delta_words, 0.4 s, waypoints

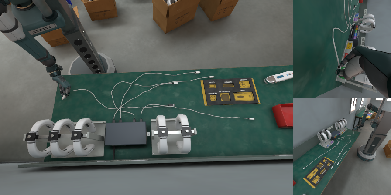R -584 933 349, -30 70 -65, 91 0 -42, 2, tips 15 33 124, 16 57 126, 7 44 64. Base. Camera 989, -3 94 33, 100 3 0

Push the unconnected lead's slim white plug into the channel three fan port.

R right 13 up 56 near 12 tipnear 1 ccw 1 close 2t501508498i501492497m500501499
